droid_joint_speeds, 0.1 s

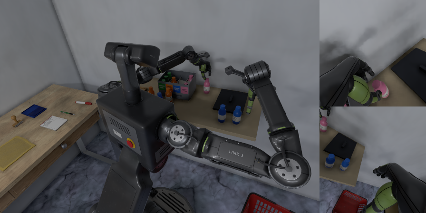R joints 130 85 -90 126 -88 92 -139, 363 -339 264, 1 0 -100, 100 0 1, 96, tips 15 -12 123, 21 106 124, 4 106 125, -13 107 122, -28 104 102. L joints 78 18 -59 67 51 -74 48, 670 64 125, 1 -26 -97, -100 -3 0, 26, tips 15 -18 124, 15 -75 126, 6 -43 74, -10 -40 66, -22 -39 60. Torso joints 406. Base. Camera -358 -537 797, 55 58 -60, 66 -74 -10

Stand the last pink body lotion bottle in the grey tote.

[0.00, -0.01, 0.00, 0.00, 0.00, 0.00, 0.01, 0.00, 0.000, 0.000, 0.000, 0.000, 0.000, 0.000, 0.000, 0.000, 0.000, 0.000, 0.000, 0.000, 0.000, 0.000, 0.000, -0.01, -0.01, 0.00, -0.05, -0.01, 0.04, -0.02, 0.73, 0.000, 0.000, 0.000, 0.000, 0.000, 0.000, 0.000, 0.000, 0.000, 0.000, 0.000, 0.000, 0.000, 0.000, 0.000, 0.000, 0.000, 0.000, 0.00]
